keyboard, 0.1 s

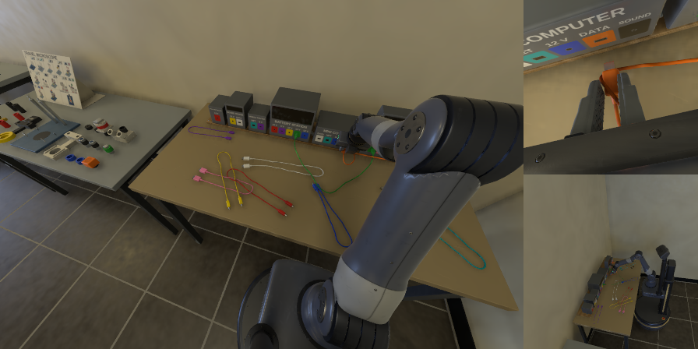R 356 525 542, 15 87 47, 96 -1 -29, 17. Base. Camera 593, 0 79 61, 100 0 0

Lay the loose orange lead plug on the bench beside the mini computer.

> f1 w2 x17
